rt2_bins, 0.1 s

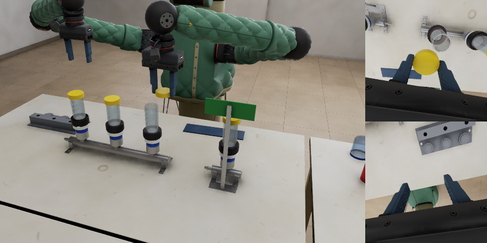R 714 -235 261, 1 0 -100, -1 -100 0, 68. L 868 161 249, -1 0 -100, -8 -100 0, 47. Base. Camera 1671 493 612, -83 -28 -48, -33 95 1

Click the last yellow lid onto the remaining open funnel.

0 127 127 128 128 127 128 98 135 122 130 128 128 128 172 128 128 128
